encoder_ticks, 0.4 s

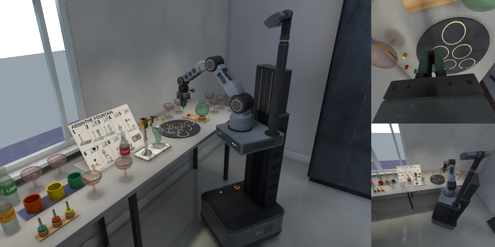R joints 69 39 86 1 54 -99, 252 -490 146, 2 -1 -100, -49 87 -2, 10. Torso joints 494. Base. Camera 974 1255 811, -36 -84 -40, -92 40 -2
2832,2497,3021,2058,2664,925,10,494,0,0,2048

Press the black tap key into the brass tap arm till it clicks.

2706,2385,3095,2062,2706,1045,0,494,0,0,2048
